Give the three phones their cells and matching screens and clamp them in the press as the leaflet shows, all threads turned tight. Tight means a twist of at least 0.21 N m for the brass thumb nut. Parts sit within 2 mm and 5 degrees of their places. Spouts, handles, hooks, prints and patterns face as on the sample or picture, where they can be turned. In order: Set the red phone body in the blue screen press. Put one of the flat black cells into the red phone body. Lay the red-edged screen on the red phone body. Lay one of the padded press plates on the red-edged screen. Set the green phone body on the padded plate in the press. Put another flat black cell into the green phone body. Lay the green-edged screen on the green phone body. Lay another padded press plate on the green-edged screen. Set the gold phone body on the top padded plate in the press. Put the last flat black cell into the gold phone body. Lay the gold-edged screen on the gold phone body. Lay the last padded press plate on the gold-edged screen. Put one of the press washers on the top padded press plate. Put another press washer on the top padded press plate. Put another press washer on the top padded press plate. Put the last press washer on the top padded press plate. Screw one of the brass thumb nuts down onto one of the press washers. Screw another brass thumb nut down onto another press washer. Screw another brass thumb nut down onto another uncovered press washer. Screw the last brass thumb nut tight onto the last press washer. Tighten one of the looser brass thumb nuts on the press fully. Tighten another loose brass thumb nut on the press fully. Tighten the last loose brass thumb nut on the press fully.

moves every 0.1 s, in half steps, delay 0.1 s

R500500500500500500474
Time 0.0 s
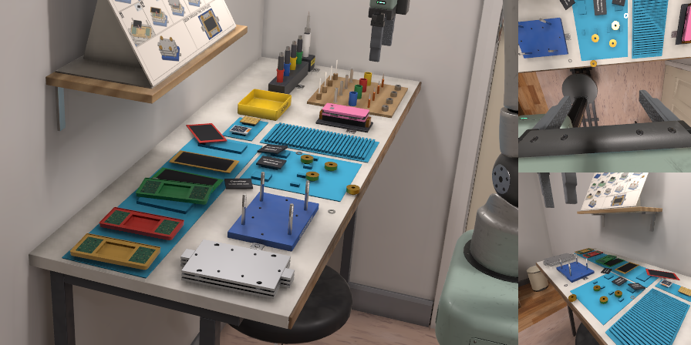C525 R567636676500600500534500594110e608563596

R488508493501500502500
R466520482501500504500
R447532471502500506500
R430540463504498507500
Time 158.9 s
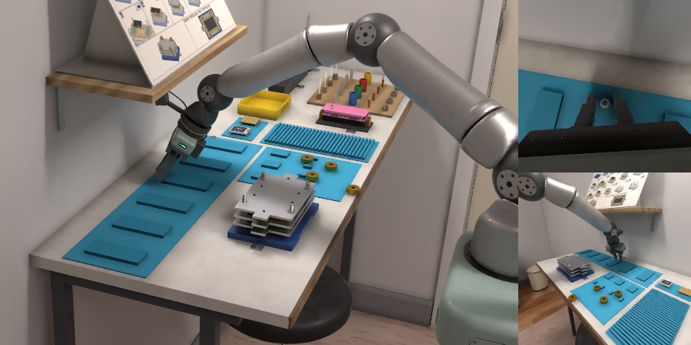C525 R453710670449586504508500600029e558618637

hold
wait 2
R500500500501500502484
hold
hold
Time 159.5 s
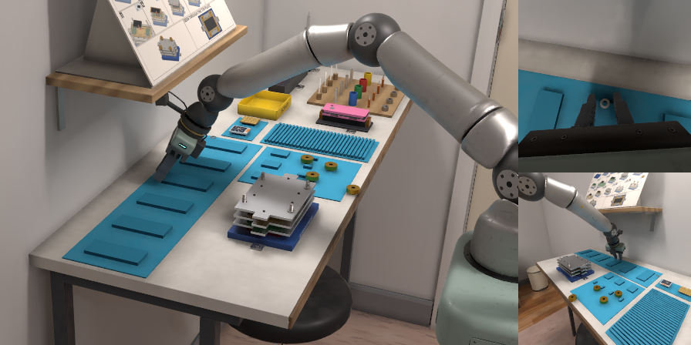C525 R453710670448586504508500600021e558618637

R503502505499502498500
hold
hold
R521484501
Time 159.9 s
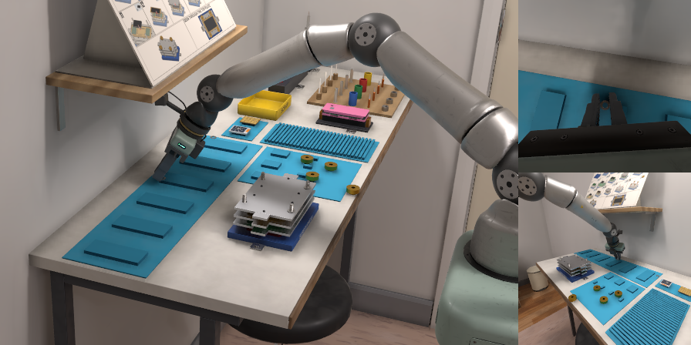C525 R453710670448586504508500600015e558618637

R539466492
R561456473
R576462457500500500500
R576466443
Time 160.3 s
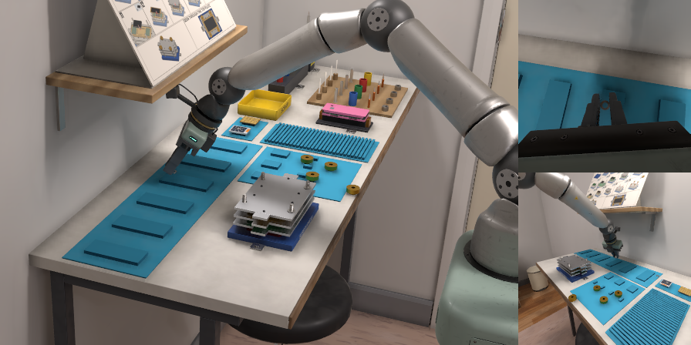C525 R461704667449586504508500600014e564608636

R568472428500500500500
R559476418
R556478415500500500500
R556478415501500502500
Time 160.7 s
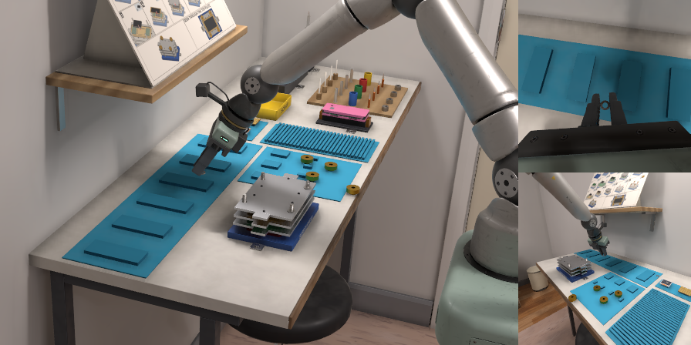C525 R476697652448585505509499600014e574591628

R556478415
R557478417
R551480420500500500500
R544484431
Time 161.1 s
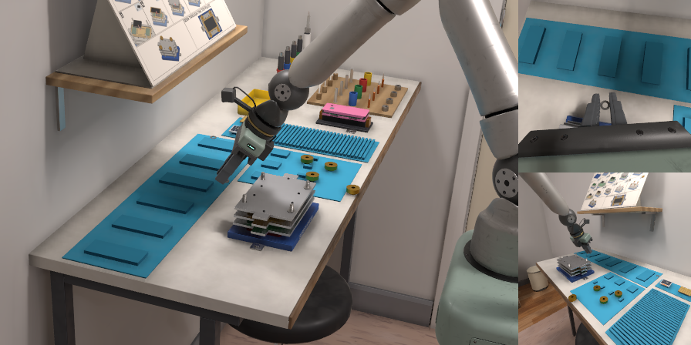C525 R489692633447585506509499600014e582578616

R535490445
R522500467
R510508485
R503508495
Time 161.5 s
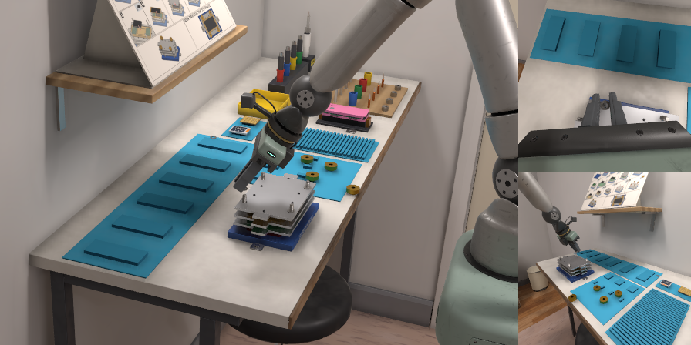C525 R497690621447584506509499600014e585572607

hold
hold
hold
hold
R499504502
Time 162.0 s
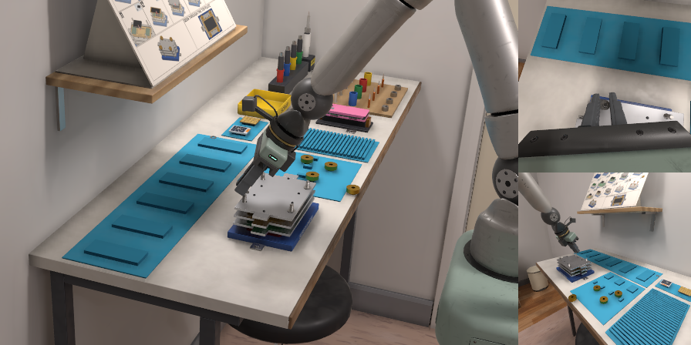C525 R497691621447585506509499600014e585572607

R499510502502502501500
R500514500
R499516498
R500516500
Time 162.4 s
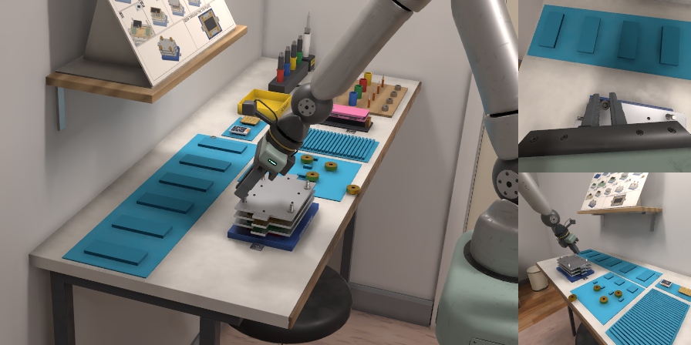C525 R497693621446584507510498599014e583572606

R500514500
R500508500
hold
R500500500
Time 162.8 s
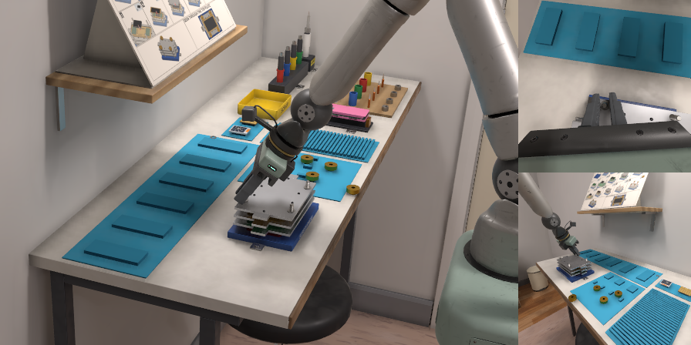C525 R497696621446584507510498599014e581574607

hold
R500500500500500500514
hold
hold
hold
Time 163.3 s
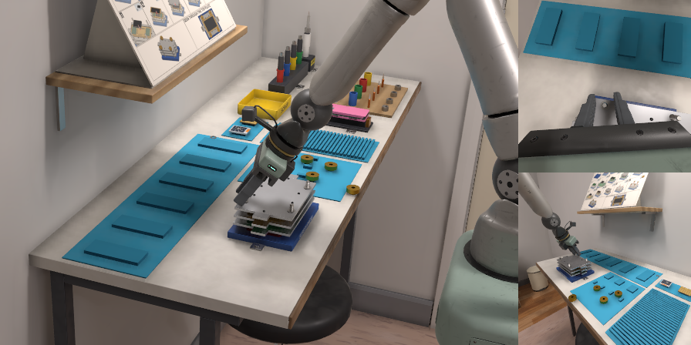C525 R497696621446584507510498599028e581574607

R500496500
R500472506500502500500
R497452521500506500500
R494460557501518502500
R490482594501530502500
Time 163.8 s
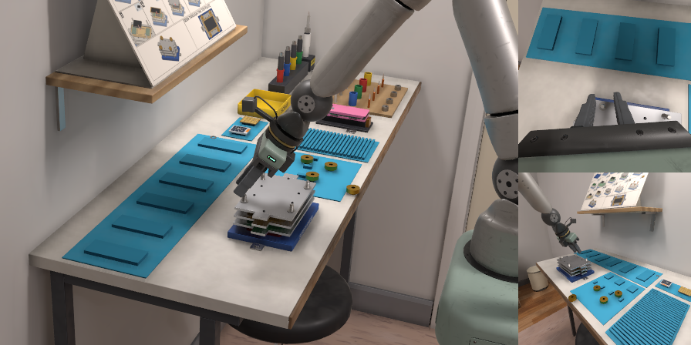C525 R497690623447584508512498599028e585571605

R488502611499536502500
R488514613499538502500
R489518615501538502500
R488516613502538501500
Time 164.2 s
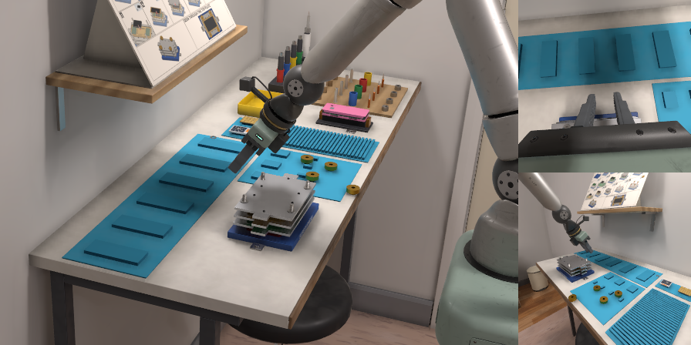C525 R495689646449583521537499593028e580574607

R490516612503538503500
R490516612503538503500
R491516614502538501500
R490516612502538501500
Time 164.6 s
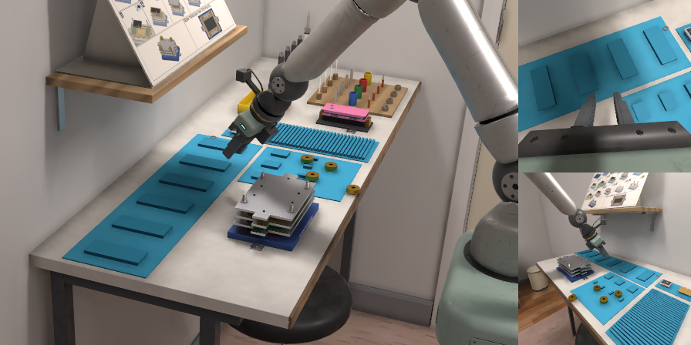C525 R492693671456582536562499579028e569581609

R490516612503538503500
R492518610503536503500
R492518612502536501500
R490518612502538501500
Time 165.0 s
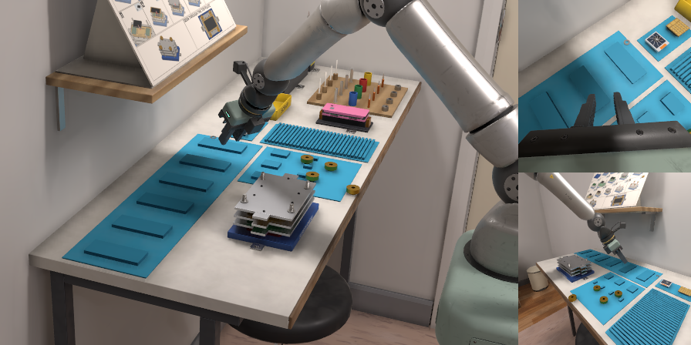C525 R490697695466581548581500558028e556594612

R487516607502538501500
R482518598502536501500
R471520570502532501500
R463520541502526501500
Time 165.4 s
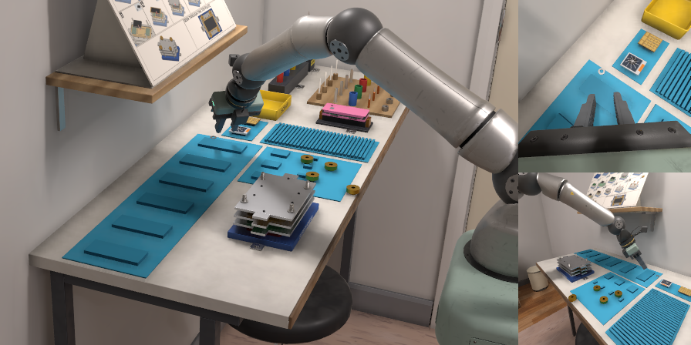C525 R488700719480580556594500533028e544614618

R472520518502518501500
R487522507502512499500
hold
hold
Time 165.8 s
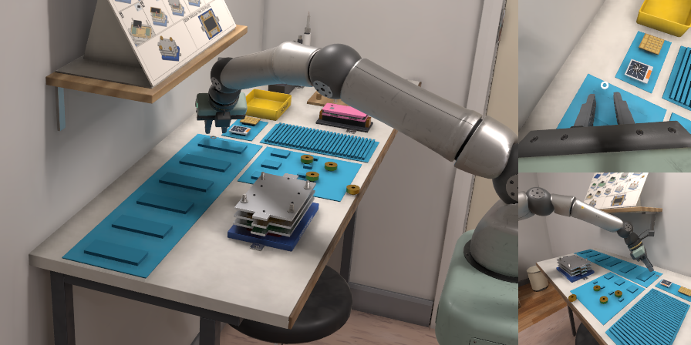C525 R482705725489580559598500518028e539630620

hold
hold
R500502500
hold
hold
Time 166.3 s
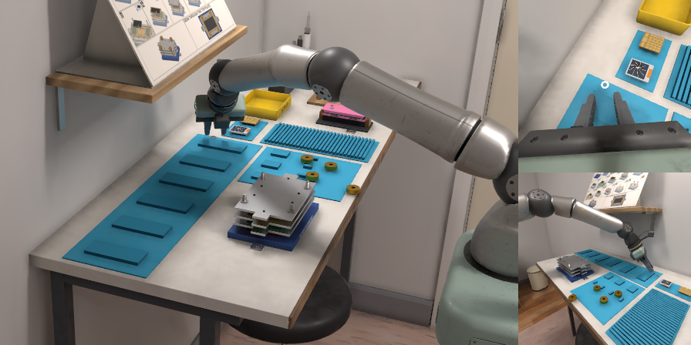C525 R482705725489580560598500518028e539630620

hold
R497508519
R494516539
R495522543498500501500
R495520535
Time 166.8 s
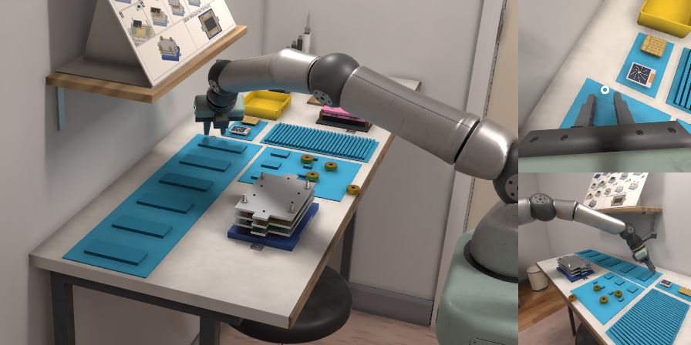C525 R481707729490580559598500518028e540636624

R497518521
R499518513
hold
hold
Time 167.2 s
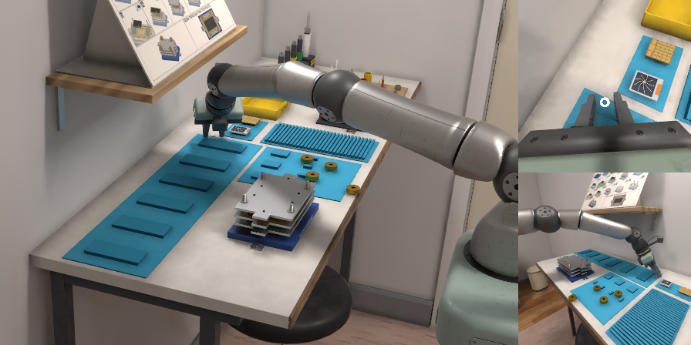C525 R481711734489580559598500518028e543645631

hold
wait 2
R500504500500500500484
hold
hold
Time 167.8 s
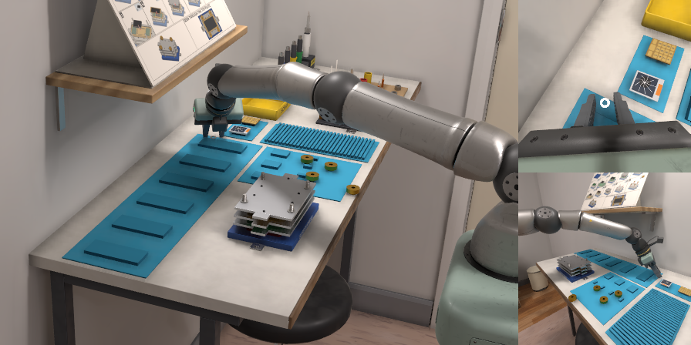C525 R481711734489580559598500518024e543645631

hold
hold
hold
R515482496
R536462486
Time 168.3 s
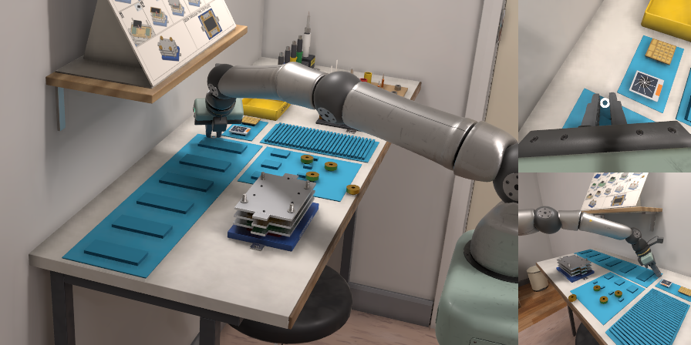C525 R481711734489580559598500518014e543645631

R554448469
R566454453
R558464429
R541474406
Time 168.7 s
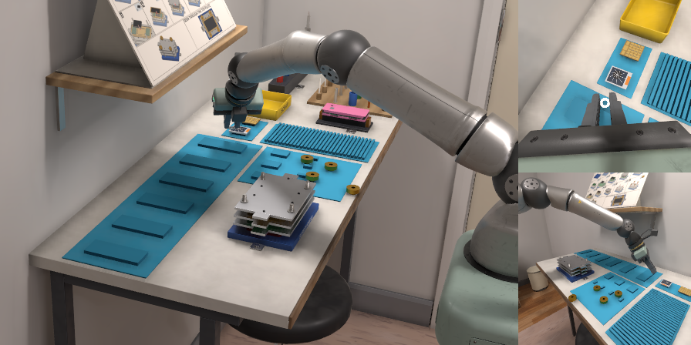C525 R493701726489580559598501518014e542623621

R526482394500500500500
R521484393
R519486393
R519484393
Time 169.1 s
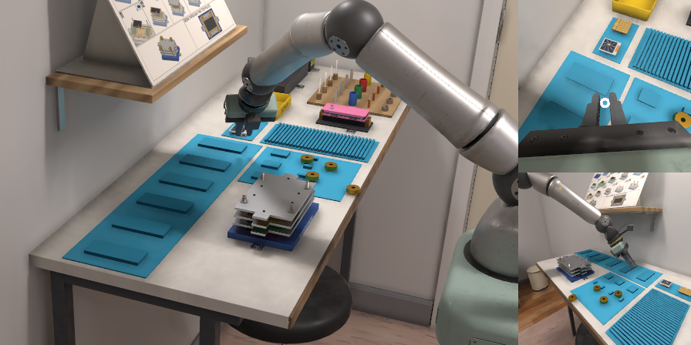C525 R499697703488580559598501519014e543604603

R519484393
R517484394498500501500
R517486394
R517486394500500500500
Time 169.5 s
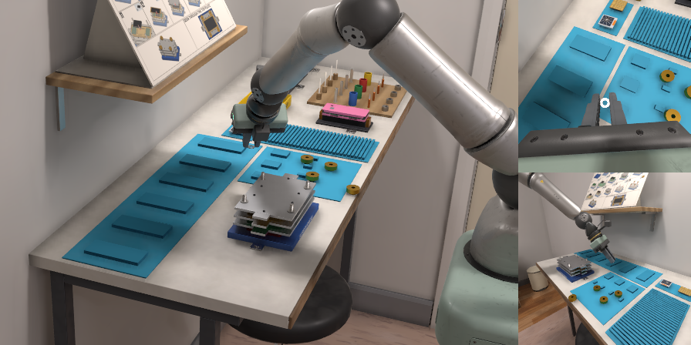C525 R503693679487580559598502519014e545593583

R517486394
R517486398
R516488411500500500500
R512492427
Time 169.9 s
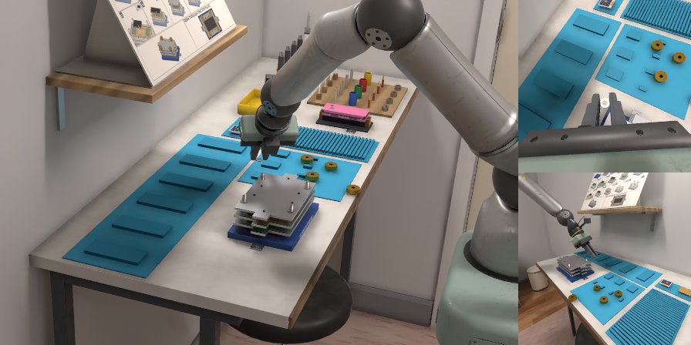C525 R507690656487580559598502519014e550587563

R507500455
R503510479
R502510493
hold
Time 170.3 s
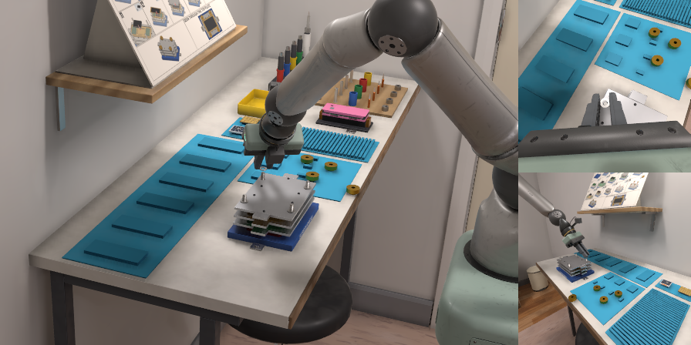C525 R509691648487580559598502519014e553586553

hold
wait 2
R500506500
R499510502499498502500
R499514502
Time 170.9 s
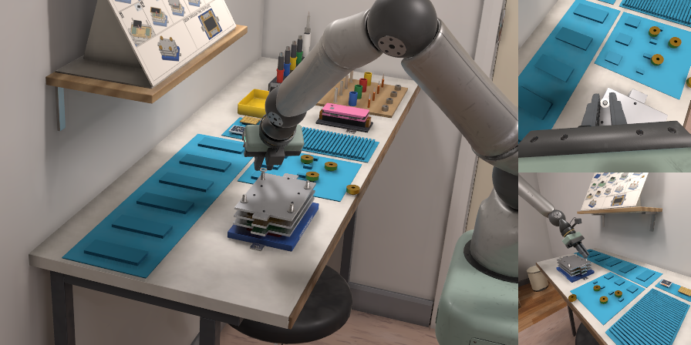C525 R509691648487580559598502519014e553587553

R501516502
R499518498
R500516500
hold
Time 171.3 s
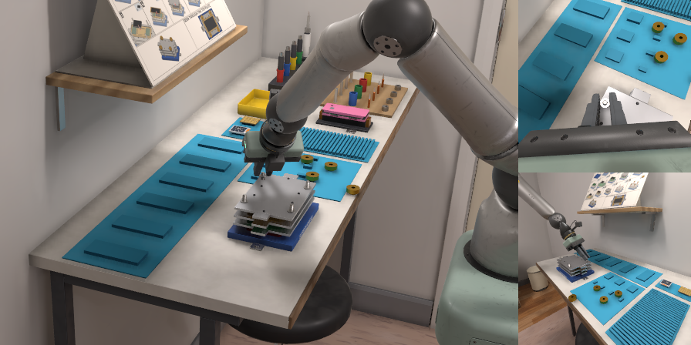C525 R509695648486580558598503520014e551588555

hold
hold
R500500500500500500528
hold
